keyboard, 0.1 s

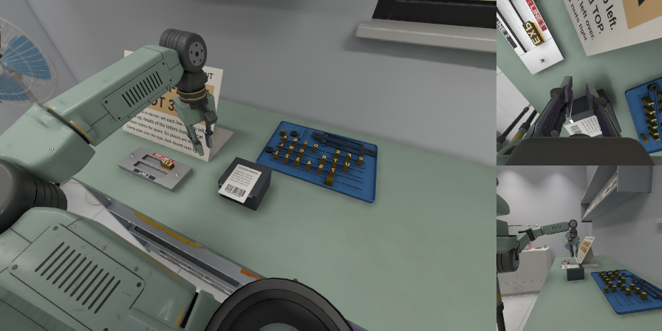R -130 374 440, -1 100 0, 78 0 62, 24. Base. Head 21 46. Camera 1319, 0 73 69, 100 0 0

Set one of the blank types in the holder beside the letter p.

> d26 s3 e4
